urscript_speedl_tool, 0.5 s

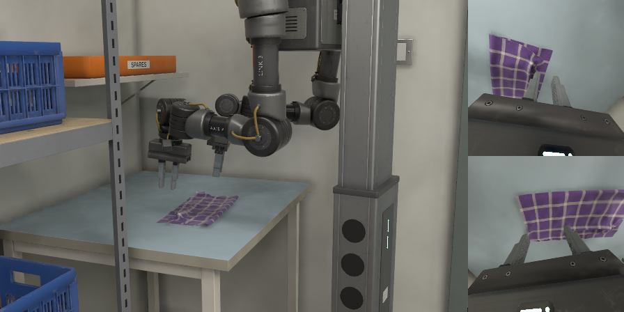R -56 353 1672, -17 99 -1, -7 -2 -100, 69. L -191 351 1485, -11 99 7, -97 -12 22, 24. Base. Camera 1236, 0 18 98, 100 1 0

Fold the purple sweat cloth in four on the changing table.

speedl(in_tool([0.015, 0.042, 0.013, -0.02, 0.02, 0.08]), a=5) # right
rq_move(95) # right
speedl(in_tool([0.003, 0.003, 0.012, -0.02, 0.00, 0.70]), a=5) # left
rq_move(200) # left
set_base([0.000, 0.000, 0.000])
